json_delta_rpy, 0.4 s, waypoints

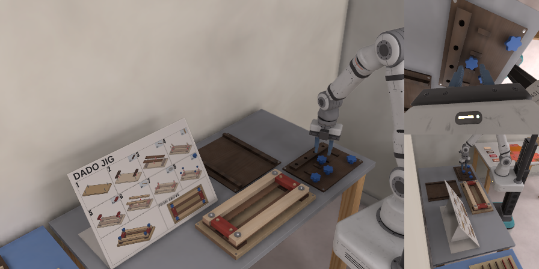R 466 -34 918, 0 0 -100, -81 -59 0, 38. Base. Camera -525 1032 1922, 73 -40 -55, -50 -87 -4

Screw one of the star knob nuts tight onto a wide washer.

{"arm": {"position": {"x": 0.1, "y": -0.2, "z": -37.8}}, "base": {"forward": -0.1, "left": 0.0, "turn_left": 0.0}}
